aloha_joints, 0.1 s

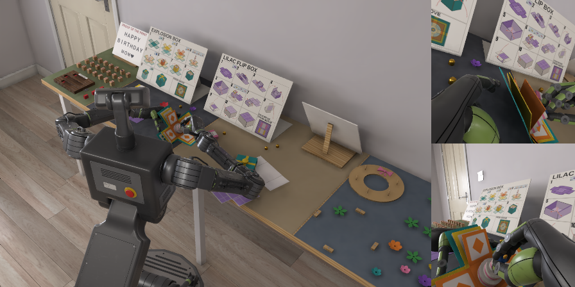R joints 47 36 -65 109 3 -23 96, 523 32 72, 26 80 -54, 85 7 52, 2, tips 17 38 124, 24 52 125, 6 58 125, -10 43 56, -21 42 51. L joints 58 50 -69 82 136 -36 0, 550 119 44, -22 -88 -42, -97 24 -1, 96, tips 9 23 118, 23 -116 120, 4 -117 124, -10 -40 66, -21 -39 59. Torso joints 287. Base. Camera -993 -746 1340, 72 29 -63, 37 -93 -1
[1.016, 0.866, -1.205, 1.429, 2.380, -0.627, 0.001, 1.00, 0.009, 0.023, 0.118, 0.023, -0.116, 0.120, 0.004, -0.117, 0.124, -0.010, -0.040, 0.066, -0.021, -0.039, 0.059, 0.812, 0.634, -1.127, 1.899, 0.045, -0.408, 1.681, 0.02, 0.017, 0.038, 0.124, 0.024, 0.052, 0.125, 0.006, 0.058, 0.125, -0.010, 0.043, 0.056, -0.021, 0.042, 0.051, 0.287, 0.000, 0.000, 0.000]

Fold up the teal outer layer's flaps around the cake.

[1.020, 0.850, -1.228, 1.469, 2.344, -0.571, 0.045, 1.00, 0.009, 0.023, 0.118, 0.023, -0.118, 0.119, 0.004, -0.117, 0.124, -0.010, -0.041, 0.065, -0.021, -0.039, 0.058, 0.855, 0.631, -1.164, 1.896, 0.081, -0.439, 1.668, 0.00, 0.014, 0.042, 0.122, 0.023, 0.050, 0.124, 0.005, 0.050, 0.121, -0.010, 0.043, 0.056, -0.021, 0.042, 0.051, 0.287, 0.000, 0.000, 0.000]
